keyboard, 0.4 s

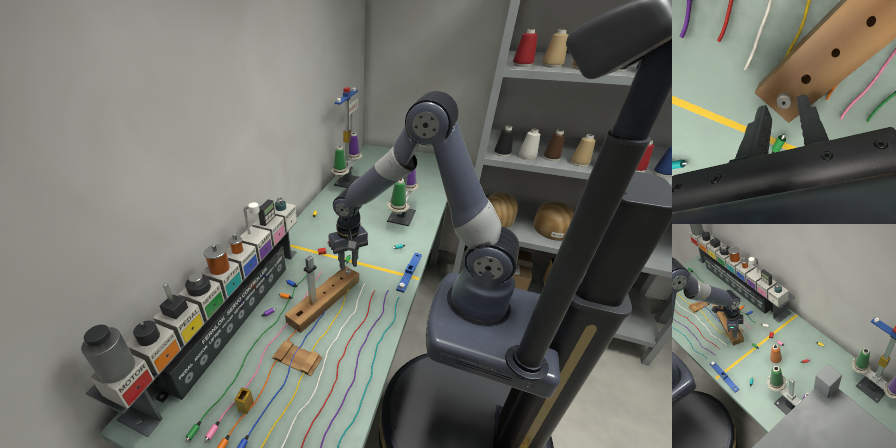R 21 758 874, 0 100 0, -93 0 -38, 31. Base. Camera 830, -1 57 82, 100 2 0

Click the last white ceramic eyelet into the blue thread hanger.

> f18
